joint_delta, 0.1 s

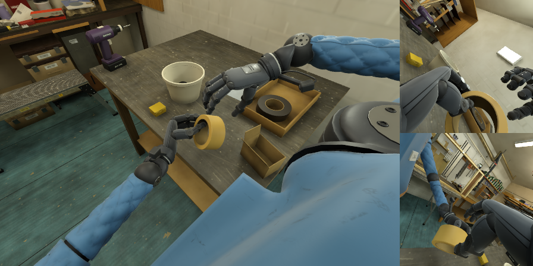R joints 87 112 -91 128 145 -47 -71, 315 -349 235, 21 37 -91, 46 78 42, 67, tips 16 5 123, 27 88 125, 6 89 125, -16 89 121. L joints 46 -10 -81 64 38 12 92, 386 -330 154, -36 -93 7, -93 36 -8, 7, tips 16 -30 123, 24 -53 124, 6 -55 124, -13 -48 121. Torso joints 421. Camera 96 -57 552, 48 -45 -75, -69 -73 0

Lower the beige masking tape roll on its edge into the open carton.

R500501499502498501497501t500500500i500500500m500500500r500500500 L498498499494504514508493t506466485i498520490m500512494r500503499
